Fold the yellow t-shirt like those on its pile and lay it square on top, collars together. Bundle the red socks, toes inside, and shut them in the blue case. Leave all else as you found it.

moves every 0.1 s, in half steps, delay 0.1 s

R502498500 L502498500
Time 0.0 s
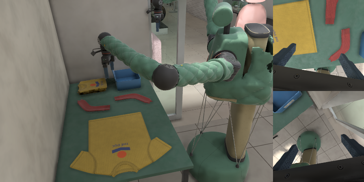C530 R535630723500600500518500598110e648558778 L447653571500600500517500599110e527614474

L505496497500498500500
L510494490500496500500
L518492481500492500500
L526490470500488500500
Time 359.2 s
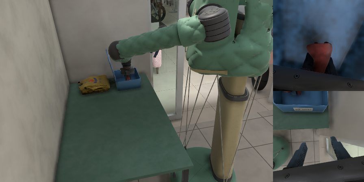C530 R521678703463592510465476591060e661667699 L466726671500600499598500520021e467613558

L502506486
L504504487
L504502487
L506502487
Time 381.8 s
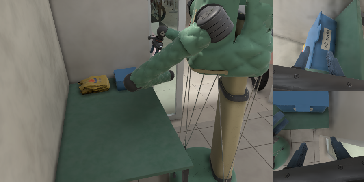C530 R521678703463592511465476591060e660667699 L503709670418519553526596505043e485656541

hold
hold
hold
L503494494500500500505
L504492489500500498509
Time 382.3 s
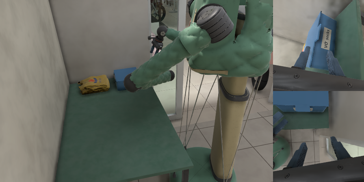C530 R521678703463592510465476591060e660667699 L503709670418520553526596505044e485656541

L505488483501500496500e493494493
L506484475501498494503e492494488
L508478467501498492500
L509476463501498492504
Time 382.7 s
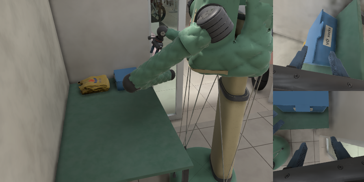C530 R521678703463592510465476591060e660667699 L505706665418523553531595506055e483655536

L512472457500498490500
L512470453500496488503e488496465
L513466449502496488500e488494463
L514464446502496488504e489496457
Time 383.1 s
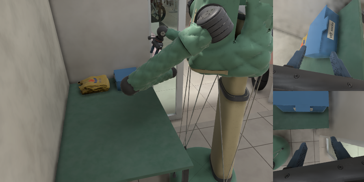C530 R521678703463592510465476591060e660667699 L507700655419530551539592507062e481654528

L514464444500496486500e490496454
L514464444500496486503e490496454
L515462440502496486500e490496452
L517462440502496486504e492498452
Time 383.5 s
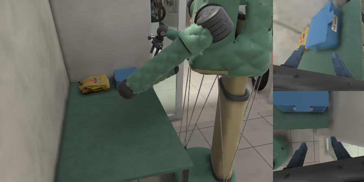C530 R521678703463592510465476591060e660667699 L510692643422539549549587509069e478653516

L517462440500496486500e495498450
L514464442500496486503e496496451
L514464444500496486500e498496453
L516464444500496486504e498496455
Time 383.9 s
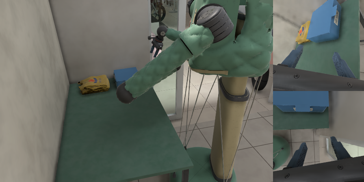C530 R521678703463592511465476591060e660667699 L513684630426547547558581511076e477653505

L513468448502496486500e497496457
L512470453502498488504
L512472457500498490500
L511474461499496492503
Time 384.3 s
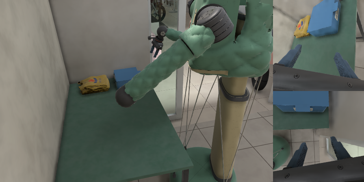C530 R521678703463592510465476591060e660667699 L516678619430554546566574512084e477652495

L510478467501498492500
L507484473501498494504
L505486481501498496500e498492487
L504490487e495492495
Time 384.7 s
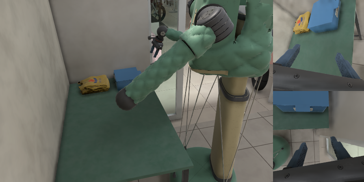C530 R521678703463592511465476591060e660667699 L517674614432558545569571514091e478652490

Le496496497
hold
hold
hold
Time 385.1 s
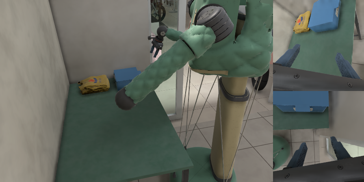C530 R521678703463592510465476591060e660667699 L517674613432558545569571514091e478651490

hold
hold
hold
hold
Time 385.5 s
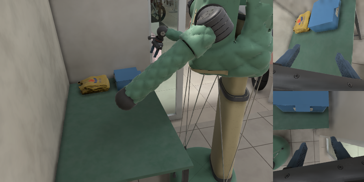C530 R521678703463592511465476591060e660667699 L517674613432558545569571514091e478651490

hold
hold
hold
hold
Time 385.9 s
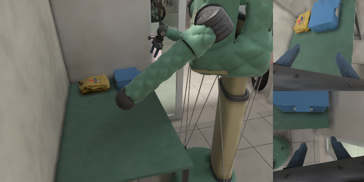C530 R521678703463592511465476591060e660667699 L517674613432558545569571514091e478651490

done
